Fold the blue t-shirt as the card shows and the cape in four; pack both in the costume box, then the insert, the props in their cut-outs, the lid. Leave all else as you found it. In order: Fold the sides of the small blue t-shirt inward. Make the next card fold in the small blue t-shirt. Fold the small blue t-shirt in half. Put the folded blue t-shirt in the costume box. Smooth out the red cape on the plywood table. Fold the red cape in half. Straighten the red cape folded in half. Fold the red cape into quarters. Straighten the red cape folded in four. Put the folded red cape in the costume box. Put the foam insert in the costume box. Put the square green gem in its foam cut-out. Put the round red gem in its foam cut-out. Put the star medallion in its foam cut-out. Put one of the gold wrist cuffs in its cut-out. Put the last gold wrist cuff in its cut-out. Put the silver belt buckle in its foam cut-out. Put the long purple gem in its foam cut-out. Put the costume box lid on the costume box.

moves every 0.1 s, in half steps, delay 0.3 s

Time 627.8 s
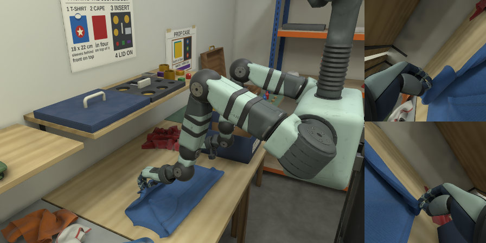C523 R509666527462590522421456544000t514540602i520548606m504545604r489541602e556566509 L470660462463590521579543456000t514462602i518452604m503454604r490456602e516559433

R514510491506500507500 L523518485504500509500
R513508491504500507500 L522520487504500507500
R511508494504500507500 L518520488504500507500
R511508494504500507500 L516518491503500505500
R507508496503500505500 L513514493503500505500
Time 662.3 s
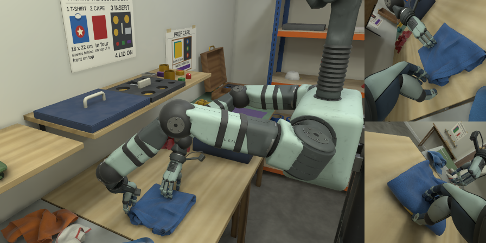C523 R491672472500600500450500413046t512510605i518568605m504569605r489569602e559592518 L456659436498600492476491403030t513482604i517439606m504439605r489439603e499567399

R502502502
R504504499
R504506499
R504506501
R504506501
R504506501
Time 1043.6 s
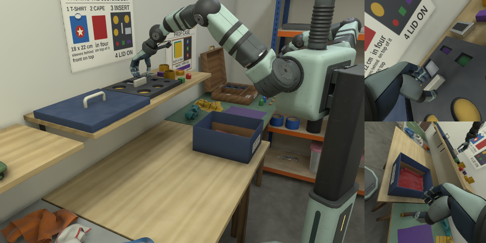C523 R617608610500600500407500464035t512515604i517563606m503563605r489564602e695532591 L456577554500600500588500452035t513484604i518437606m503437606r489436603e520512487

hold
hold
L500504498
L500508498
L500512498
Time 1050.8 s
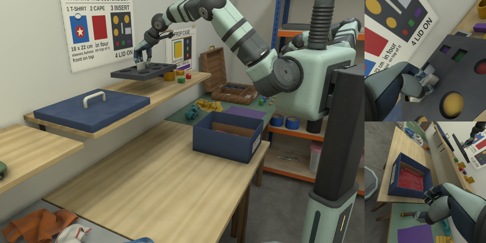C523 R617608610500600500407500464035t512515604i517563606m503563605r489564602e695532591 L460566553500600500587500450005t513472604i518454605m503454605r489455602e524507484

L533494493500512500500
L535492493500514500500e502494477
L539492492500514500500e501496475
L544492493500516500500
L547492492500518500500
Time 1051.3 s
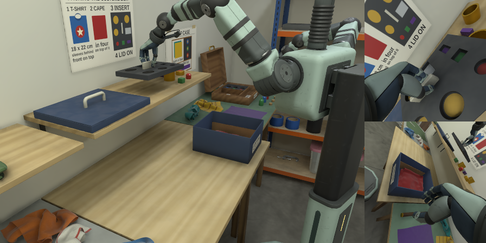C523 R617608610500600500407500464035t512515604i517563606m503563605r489564602e695532591 L468565552500600500581500442005t513472604i518454605m503454605r489455602e526504477

L552492494500518500500
L554492495500520500500
L556492497500522498500
L558494496500522498500
L558496496500522500500
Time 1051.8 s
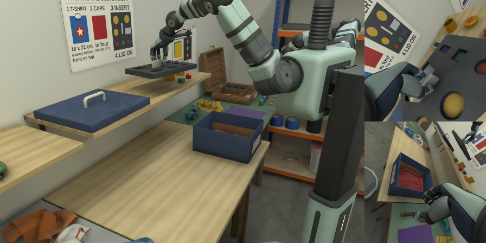C523 R617608610500600500407500464035t512515604i517563606m503563605r489564602e695532591 L479564551499600500572501431005t513472604i518454605m503454605r489455602e528502471

L559496498500522500500
L557496501502524500500
L557498501502526498500
L560498502500528498500
L560500504500528498500e488510490
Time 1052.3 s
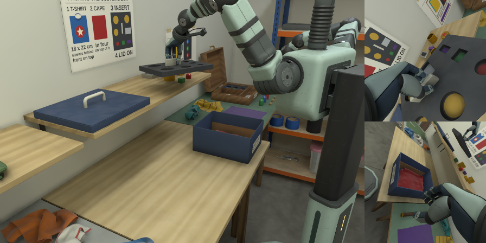C523 R617608610500600500407500464035t512515604i517563606m503563605r489564602e695532591 L496563551500600500554500416006t513472604i518454605m503454605r489455602e531500462

L562502506502528498500t501489497r501502499e474520491
L560502506502528498500e468524494
L560502506500528498500e470524502
L563504508500528498500e469526508
L563504510502528498500e476520511
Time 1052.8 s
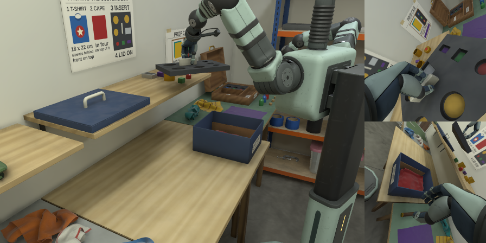C523 R617608610500600500407500464035t512515604i517563606m503563605r489564602e695532591 L511563552501600501533500406006t513472604i518454605m503454605r490455602e528502459

L561504510502528498500e487508515
L559504510500530498500e496502519
L560504512500530498500e498500523
L556506513502528498500
L552506514502528500500
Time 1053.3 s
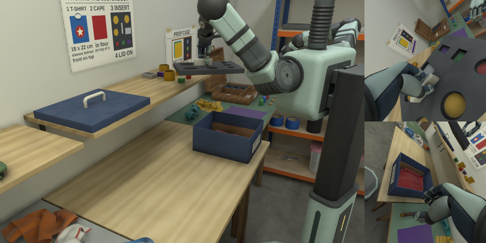C523 R617608610500600500407500464035t512515604i517563606m503563605r489564602e695532591 L528564555502600501507500400006t513472604i518454605m503454605r490455602e522507461

L550508514502528500500
L546508513502528498500
L540508514500528498500
L534510516500528498500m500501500r500501500
L530512516502524498500
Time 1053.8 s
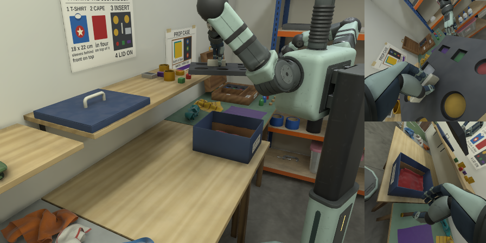C523 R617608610500600500407500464035t512515604i517563606m503563605r489564602e695532591 L544567560503600500477501403006t513472604i518454605m503454605r490455602e522507468

L526516515502518498500
L524522516500514500500
L524532518500510500500
L524544518502506500500
L522552518502504500500
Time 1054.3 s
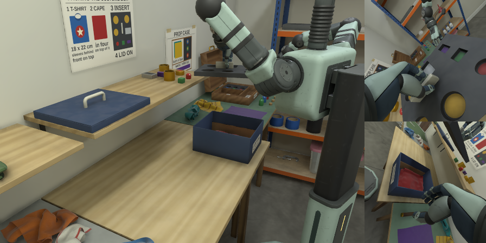C523 R617608610500600500407500464035t512515604i517563606m503563605r489564602e695532591 L552570565505600499457501410006t513472604i518454605m503453606r490454602e521508475

L520560516500504500500
L517566515500506500500
L515568513500506500500
L512568510500506500500
L509566506502506500500
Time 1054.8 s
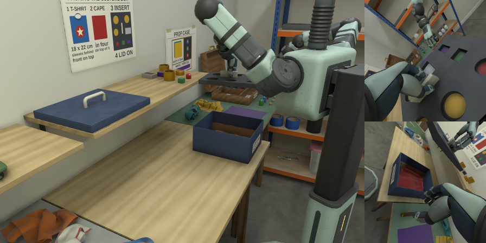C523 R617608610500600500407500464035t512515604i517563606m503563605r489564602e695532591 L559585571505600499451501413006t513472604i518453605m503453606r490455602e521512489

L504562501502504500500
L500558498500502500500
L498556498500502500500
L498552498
L498548498
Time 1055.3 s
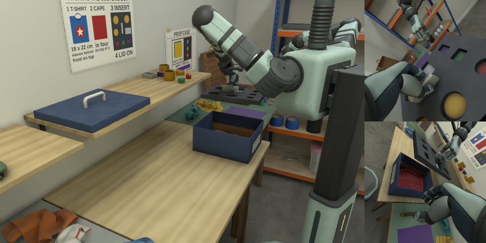C523 R617608610500600500407500464035t512515604i517563606m503563605r489564602e695532591 L561604574505600499447501415006t513472604i518453605m503453606r490455602e519520499

L496544499
L496542499
L496538499
L496534499
L494530499
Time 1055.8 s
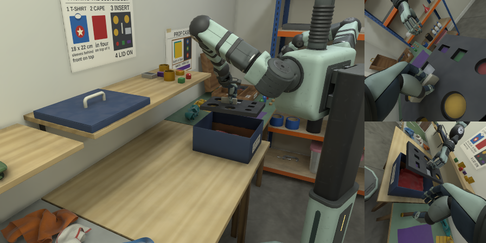C523 R617608610500600500407500464035t512515604i517563606m503563605r489564602e695532591 L560618575505600499446501416006t513472604i518453605m503453606r490455602e517528505

L496528499
L496524499
L496520499
L496516499
L498512498
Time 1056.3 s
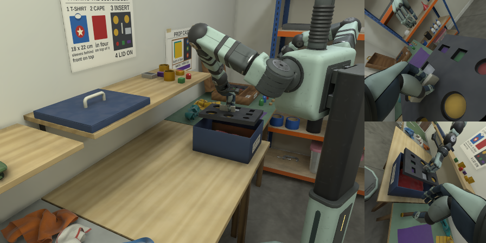C523 R617608610500600500407500464035t512515604i517563606m503563605r489564602e695532591 L559626575505600499446502416006t513472604i518453605m503453606r490455602e516533508

L500508498
L500504498
hold
hold
L499502496500500502500
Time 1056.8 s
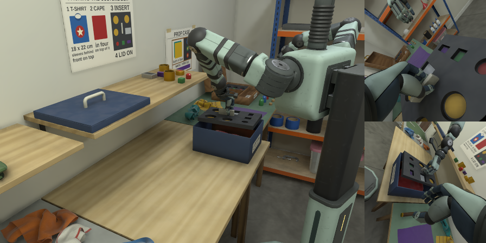C523 R617608610500600500407500464035t512515604i517563606m503563605r489564602e695532591 L559631576505600499446502416006t513472604i518453605m503453606r490455602e516536510

L500506498
L500508500502500502500
L498510500503500504500
L498510500
L498506500
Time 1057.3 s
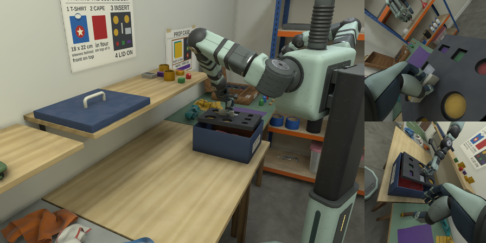C523 R617608610500600500407500464035t512515604i517563606m503563605r489564602e695532591 L558632576504600499446501416006t513472604i518453605m503453606r490455602e516537510

L500502498
hold
hold
hold
L500500498
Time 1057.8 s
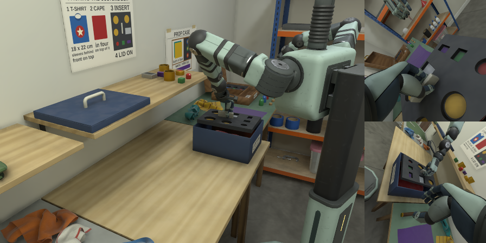C523 R617608610500600500407500464035t512515604i517563606m503563605r489564602e695532591 L558635577502600500446501416006t513472604i518453605m503453606r490455602e516538511

L500504498
L502506498
L502508498
L500508498
L500508498
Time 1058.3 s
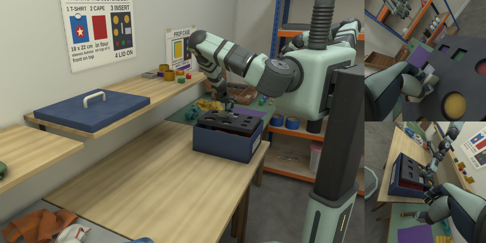C523 R617608610500600500407500464035t512515604i517563606m503563605r489564602e695532591 L558635577502600500446501416006t513472604i518453605m503453606r490455602e516539512

L500508498
L501508496
L501508496i500506498m500502499r500502499
L500508498e496514501
L500508498
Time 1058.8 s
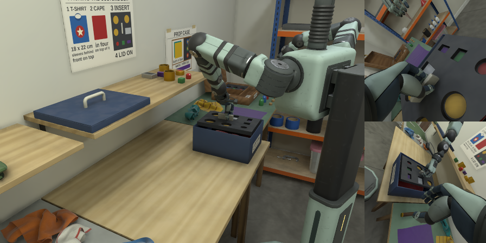C523 R617608610500600500407500464035t512515604i517563606m503563605r489564602e695532591 L558638577502600500446501416006t513472604i518453605m503453606r490455602e516541513

L500508498
L499508496
L499508496
L500508498
L500508498
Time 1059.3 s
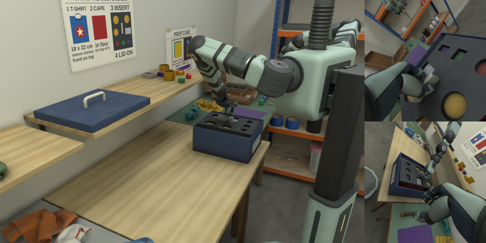C523 R617608610500600500407500464035t512515604i517563606m503563605r489564602e695532591 L558641577502600500446501416006t513472604i518453605m503454605r490455602e516544513

L500508498
L499510496
L499510496
L499510496
L500508498
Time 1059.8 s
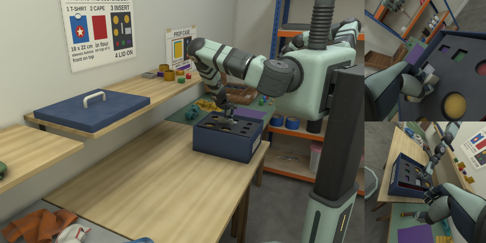C523 R617608610500600500407500464035t512515604i517563606m503563605r489564602e695532591 L558644577502600500446501416006t513472605i518453605m503454605r490455602e516546514

L500510498
L499510496
L499510496
L500508498
L500508498
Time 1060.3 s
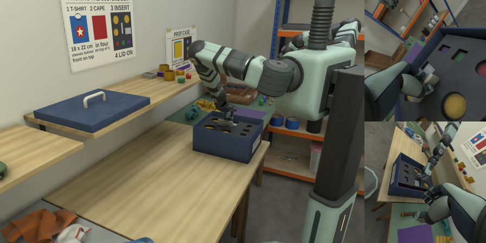C523 R617608610500600500407500464035t512515604i517563606m503563605r489564602e695532591 L558647577502600500446501416006t513472605i518453605m503454605r490455602e516549515

L500510498
L500510498
L500510498
L500510498
L498510498
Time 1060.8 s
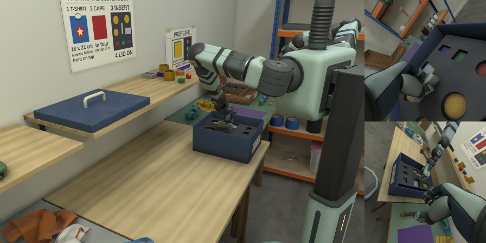C523 R617608610500600500407500464035t512515604i517563606m503563605r489564602e695532591 L558650577502600500446501416006t513472605i518453605m503454605r490455602e516551516

L498510498
L498510498
L497506496
L500496498
hold
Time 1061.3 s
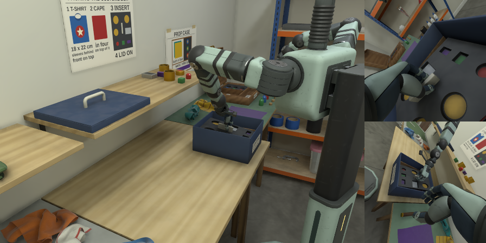C523 R617608610500600500407500464035t512515604i517563606m503563605r489564602e695532591 L559653577502600500446501416006t514472605i518453605m503454605r490455602e517554517

hold
L499498496
hold
hold
hold
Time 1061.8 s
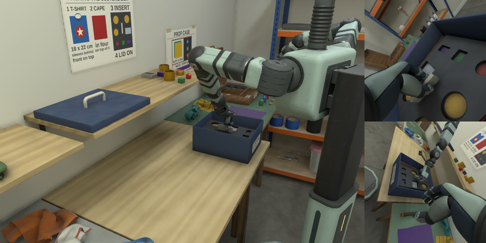C523 R617608610500600500407500464035t512515604i517563606m503563605r489564602e695532591 L558653577502600500446501416006t514472605i518453605m503454605r490455602e517553517

hold
hold
hold
hold
hold
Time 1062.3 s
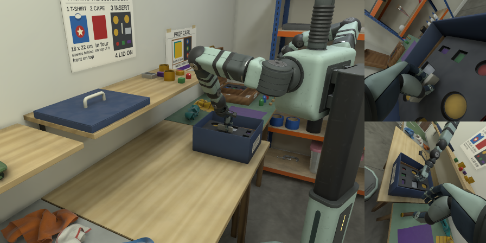C523 R617608610500600500407500464035t512515604i517563606m503563605r489564602e695532591 L558653577502600500446501416006t513472605i518453605m503454605r490455602e517553517

hold
Lt499489496i499507497
L498498498
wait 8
L499494496
L499492496t499491497i499505498m500501500r500501499
L502492498498500498500t499493498m500500501
L502490498t499494498i500504499
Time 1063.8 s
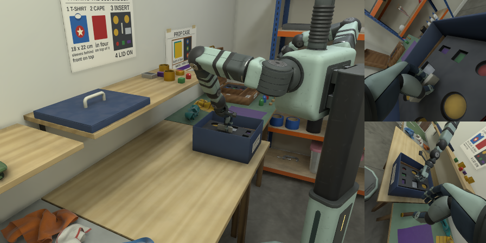C523 R617608610500600500407500464035t512515604i517563606m503563605r489564602e695532591 L558653577502600500446501416006t513472604i518453605m503454605r490455602e517553517

L502490498498500498500i500504499r500501500
L500492498498500498500t500495499m500501499
hold
hold
hold
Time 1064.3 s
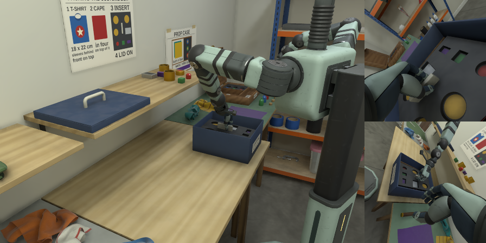C523 R617608610500600500407500464035t512515604i517563606m503563605r489564602e695532591 L558652577503600498446500416007t513472604i518453606m503453606r489454602e517552517

Lt499495499i500503499
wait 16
Lt500495499
hold
hold
L499498496499500496500
L499498496501500494500
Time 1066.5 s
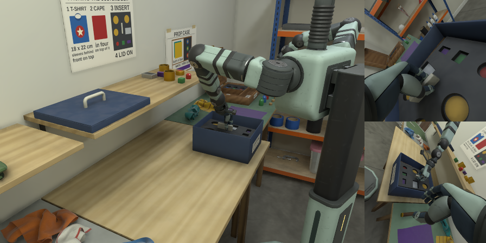C523 R617608610500600500407500464035t512515604i517563606m503563605r489564602e695532591 L558651577504600498446500416008t513473605i518453606m503453606r489454602e517552517

L499498496501500494500
L501500496501500494500t500496499
Lt500499500i500501500m500501500r500501500
L499498496t500501500i500499500m500499500r500499500
hold
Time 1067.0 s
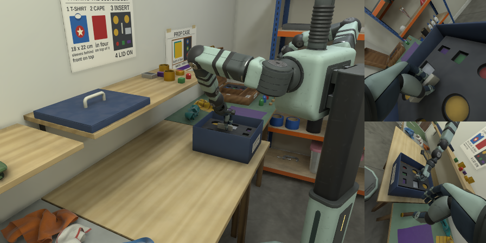C523 R617608610500600500407500464035t512515604i517563606m503563605r489564602e695532591 L558651577508600498446503416008t513473605i518453606m503453606r489454602e516553515

Lt500501500i500499500m500498500r500498500
Li500499500r500498500
Lt500502500i500495500m500495500r500494500
Lt500505499i500493499m500492499r500493500
Lt500506499i499491499m500491499r500493500
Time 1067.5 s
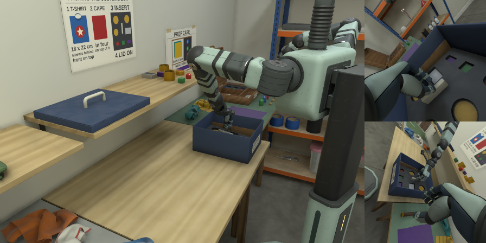C523 R617608610500600500407500464035t512515604i517563606m503563605r489564602e695532591 L558651577509600498446503416011t513475605i518451606m503451606r489452602e515553515

Li499494500r500493500
Lt500502500
hold
hold
hold
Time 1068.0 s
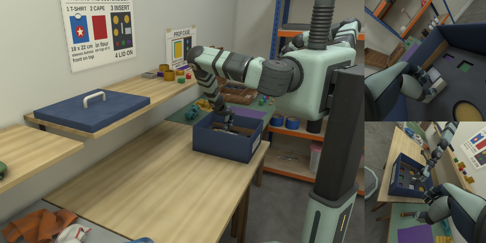C523 R617608610500600500407500464035t512515604i517563606m503563605r489564602e695532591 L558651577509600498446503416026t513481604i517442605m503442605r489442602e515553515

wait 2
Li500498500m500501500
Lt499507501i499491501m501507497r500504498
Lt500517501i498480501m501520481r501516488
Lt500524500i496474499m502520468r502525470
Lt500523498m500512467r502520462
Lt500515497i498488497r501509469
Li498496498m501500489
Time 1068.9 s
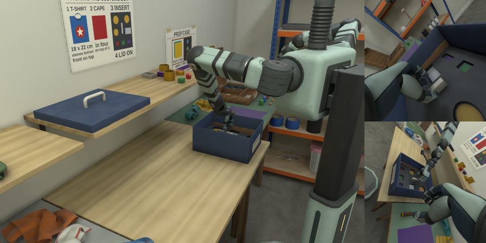C523 R617608610500600500407500464035t512515604i517563606m503563605r489564602e695532591 L558651577509600498446503416037t512491606i516427607m505456593r490453595e515553515

Li499498499m501501495
Lm500501496r500499496
hold
Lm500500499
hold
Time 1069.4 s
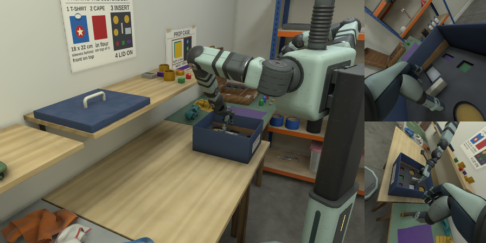C523 R617608610500600500407500464035t512515604i517563606m503563605r489564602e695532591 L558651577509600498446503416060t512510603i513412604m505463564r491467558e515553515

L500498498500498500500
hold
L502498498500496500500
L500496498500492500500
L500494498500490502500
L500492498500486502500
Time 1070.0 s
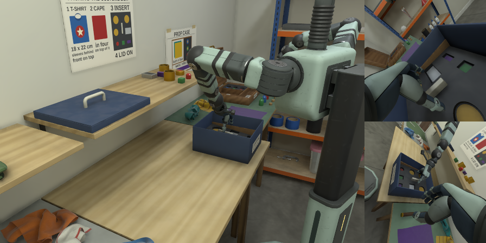C523 R617608610500600500407500464035t512515604i517563606m503563605r489564602e695532591 L558651577509600498447503415060t512510603i513411604m505463562r491466555e515553515

L498490498503482504500
L498490498503476504500
L498490498501472504500
L498488498501470504500
L498488500503468504500
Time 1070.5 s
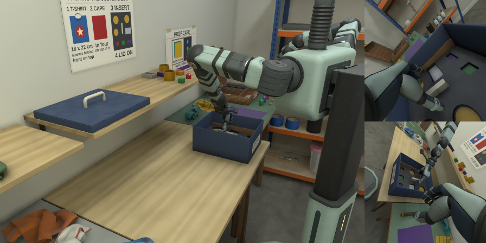C523 R617608610500600500407500464035t512515604i517563606m503563605r489564602e695532591 L558650577507600500459502409060t512510603i513411604m505463562r491466555e515551515

L498492500503468505500
L498494498501468506500
L500494498501466504500e513502516
L500496500501466504500
L500498500501466504500
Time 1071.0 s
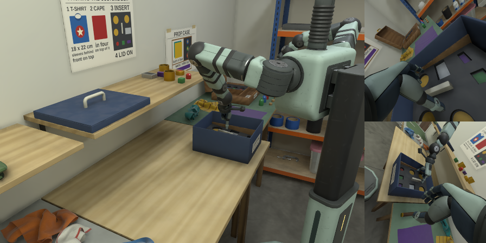C523 R617608610500600500407500464035t512515604i517563606m503563605r489564602e695532591 L557647578503600502487503401061t512510603i513411604m505463562r491466555e517549517

L500500498501466504500
L500500498501466504500
L500500500501466504500
L498500500501466504500
L498502500501466504500
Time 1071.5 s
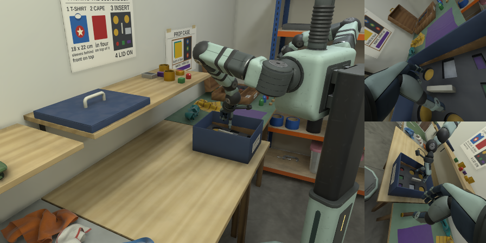C523 R617608610500600500407500464035t512515604i517563606m503563605r489564602e695532591 L557647578498600503520503402061t512510603i513411604m505463562r491466555e523550523

L500502500501466504500
L500502498501466504500
L500504498501466504500
L500504500501466504500
L500506500501466504500
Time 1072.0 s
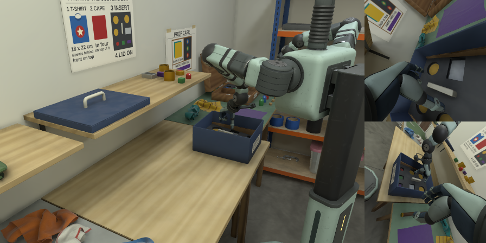C523 R617608610500600500407500464035t512515604i517563606m503563605r489564602e695532591 L557647579494600503549505413061t512510603i513411604m505463562r491466555e534554531

L500506498501468504500e550512525
L500506498502470502500e554498524
L498506498502472502500
L500506498500474502500e540508514
L500508498498478502500e539506512
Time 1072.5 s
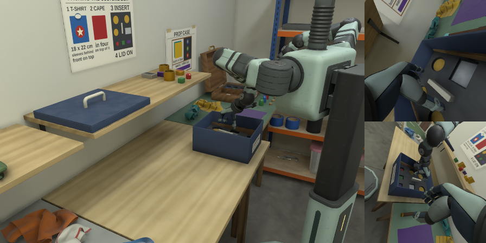C523 R617608610500600500407500464035t512515604i517563606m503563605r489564602e695532591 L556649579491600501572507431061t512510603i513411604m505463562r491466555e543558537

L500504500500484502500e533502510
L500502498500488502500
L500502498500492502500
L499502496
L499500496500498500500
